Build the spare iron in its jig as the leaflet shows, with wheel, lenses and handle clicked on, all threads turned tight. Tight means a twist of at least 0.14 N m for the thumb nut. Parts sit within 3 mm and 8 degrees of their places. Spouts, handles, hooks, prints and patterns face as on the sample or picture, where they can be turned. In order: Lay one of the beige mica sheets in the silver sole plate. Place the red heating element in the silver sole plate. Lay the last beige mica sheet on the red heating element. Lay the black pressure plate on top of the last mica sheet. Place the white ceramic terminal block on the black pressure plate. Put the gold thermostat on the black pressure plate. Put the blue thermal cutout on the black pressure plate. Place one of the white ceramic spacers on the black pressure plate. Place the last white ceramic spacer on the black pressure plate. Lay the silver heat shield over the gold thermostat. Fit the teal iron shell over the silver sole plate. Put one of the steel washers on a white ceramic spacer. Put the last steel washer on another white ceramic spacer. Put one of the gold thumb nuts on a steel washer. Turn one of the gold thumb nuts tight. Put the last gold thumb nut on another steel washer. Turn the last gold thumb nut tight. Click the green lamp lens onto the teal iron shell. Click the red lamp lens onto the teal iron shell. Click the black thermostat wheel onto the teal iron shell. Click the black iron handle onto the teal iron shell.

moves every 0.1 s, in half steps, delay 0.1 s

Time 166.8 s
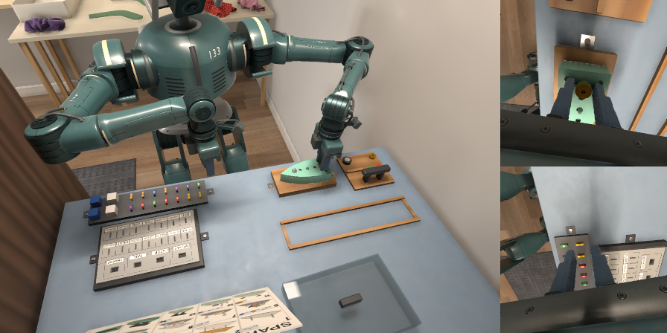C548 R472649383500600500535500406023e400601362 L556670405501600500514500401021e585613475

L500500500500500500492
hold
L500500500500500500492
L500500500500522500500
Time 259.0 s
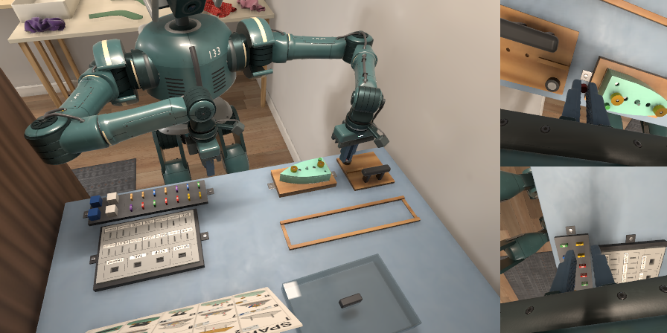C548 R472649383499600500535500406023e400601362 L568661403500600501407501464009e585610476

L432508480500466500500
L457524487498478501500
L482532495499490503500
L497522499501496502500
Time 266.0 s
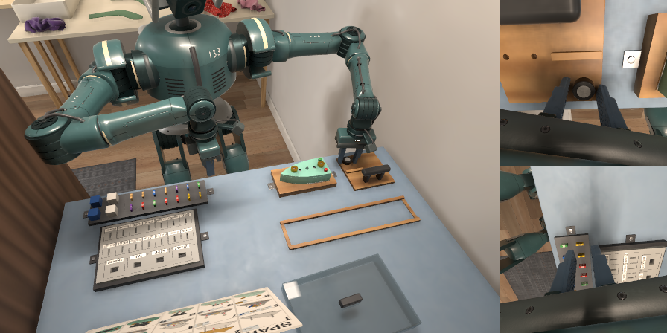C548 R472649383500600500535500406023e400601362 L582682421501600500400501503029e583613495

hold
hold
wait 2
L500482500500504500500
L497462499500510500500
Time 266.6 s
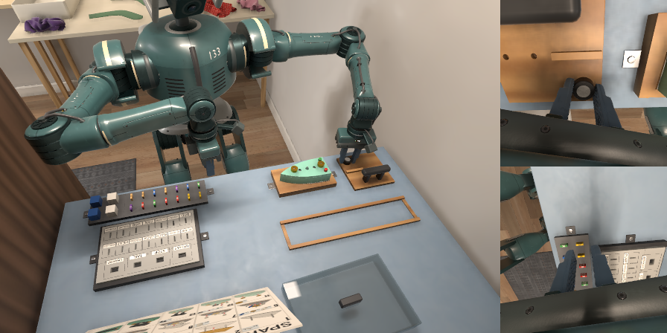C548 R472649383500600500535500406023e400601362 L582682421501600500400501504029e583613495

L489446496500520500500
L481438493500530500500
L469440485500534500500
L455448478500534500500
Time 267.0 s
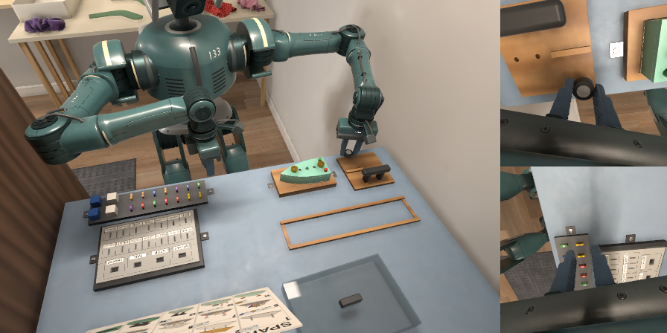C548 R472649383500600500535500406023e400601362 L578668419501600500403501524029e583612494

Re500502500 L445462474500534500500e507488466
L439474471500534500500
L436484470500534500500
L434492470500534500500
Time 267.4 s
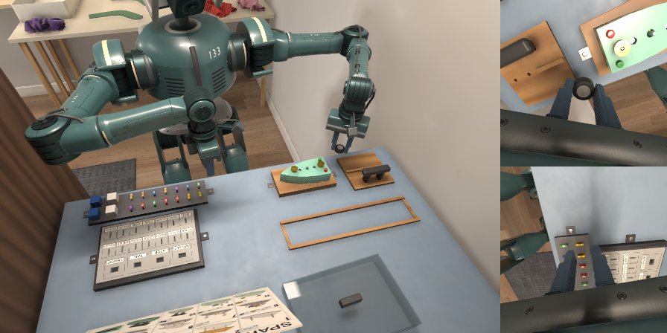C548 R472649383500600500535500406023e400602362 L567662413501600500411501546029e585610485

L433496469500534500500
L433498469500534500500
L434506470500532500500
L441514472498530501500
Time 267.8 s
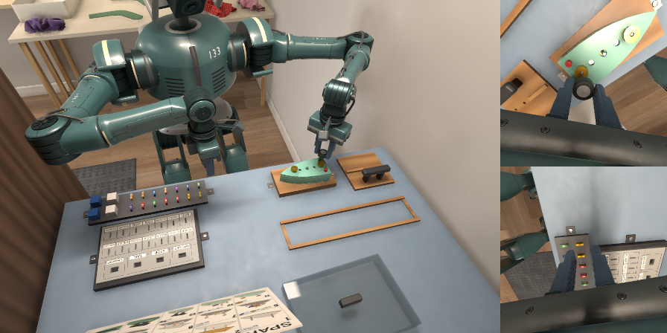C548 R472649383500600500535500406023e400602362 L550661406501600500428501570029e584610472

L461522480498524501500e497502464
L481526491500516500500e498500481
L492518497500508500500
hold
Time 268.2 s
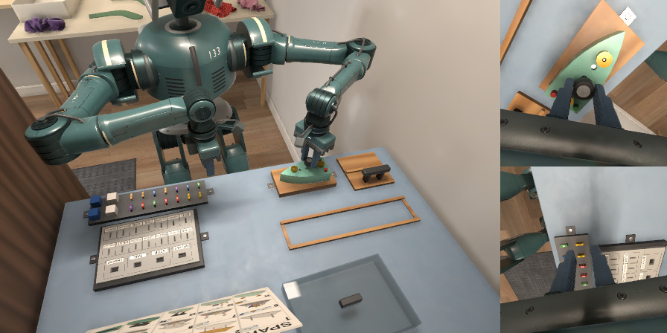C548 R472649383500600500535500406023e400602362 L544666403501600499438501579029e584611467

hold
hold
L502508499501500502500
L502518499
